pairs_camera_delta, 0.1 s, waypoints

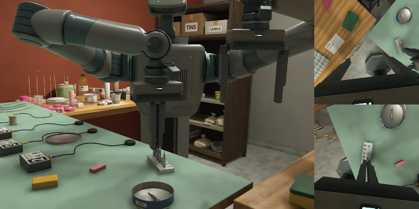R -3 106 747, -1 98 18, -95 5 -31, 6. L 235 -16 704, -1 98 18, -100 0 -3, 128. Camera 1184, 1 -98 -17

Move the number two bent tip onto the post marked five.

R: position x=+0 y=+9 z=+2 rotation rx=-0.1 ry=-0.1 rz=+0.0 grip=-6 | L: position x=+0 y=+0 z=+0
